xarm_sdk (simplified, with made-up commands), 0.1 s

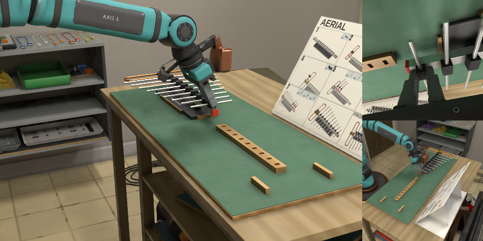R 760 45 76, 43 -2 -90, 5 100 0, 14. Base. Camera 145 -1099 502, 39 85 -35, 91 -42 -3
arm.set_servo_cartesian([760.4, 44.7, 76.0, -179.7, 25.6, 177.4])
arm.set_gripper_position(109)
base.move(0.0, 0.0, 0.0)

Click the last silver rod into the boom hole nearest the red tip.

arm.set_servo_cartesian([760.5, 44.9, 77.4, -180.0, 25.6, 177.2])
arm.set_gripper_position(1)
base.move(0.1, 0.1, 0.0)
